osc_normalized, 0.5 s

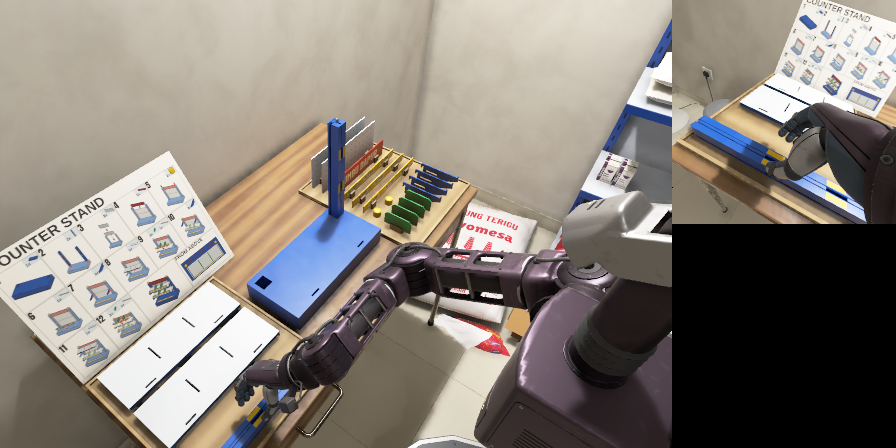R 444 202 76, -1 42 -91, 100 7 2, 38, tips 13 14 105, 18 64 105, 3 65 105, -10 65 102, -23 66 92. Base. Camera 137 368 873, 42 -55 -72, -79 -61 0

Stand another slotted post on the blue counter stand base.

[0.007, -0.005, -0.215, -0.004, -0.011, 0.000, 0.06, 0.000, 0.000, 0.000, 0.000, 0.000, 0.000, 0.000, 0.000, 0.000, 0.000, 0.000, 0.000, 0.000, 0.000, 0.000, 0.000, 0.000, 0.000]
